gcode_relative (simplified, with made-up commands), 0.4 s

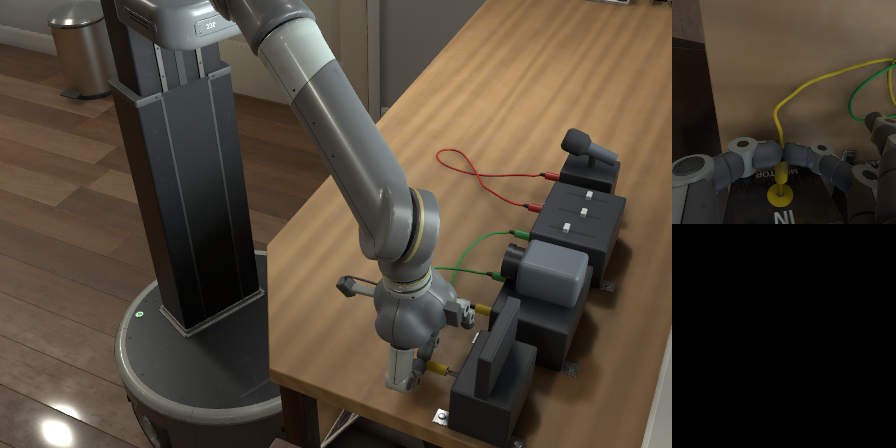R 768 -110 36, -1 18 -98, -38 91 17, 0, tips 0 -14 157, 30 94 177, 0 9 159, -30 94 177. Base. Camera 1282 -641 856, -63 48 -61, 63 77 -4

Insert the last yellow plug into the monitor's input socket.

G91 G1 X9.8 Y4.3 Z0.0 A2.2 B-5.2 C5.5 S0.0
